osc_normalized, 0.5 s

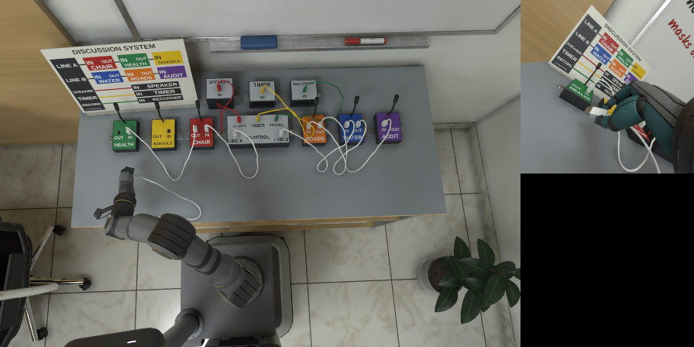R 413 356 85, 49 9 -87, 86 -16 48, 4, tips 13 28 105, 13 51 106, 5 38 53. Base. Camera 116 -43 1280, 23 -2 -97, -4 -100 2

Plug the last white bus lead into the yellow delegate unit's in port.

[0.403, -0.267, 0.085, -0.662, 0.230, -0.259, 1.00, 0.001, -0.046, 0.015, -0.006, 0.048, 0.018, 0.000, -0.006, 0.003, 0.000, 0.000, 0.000]
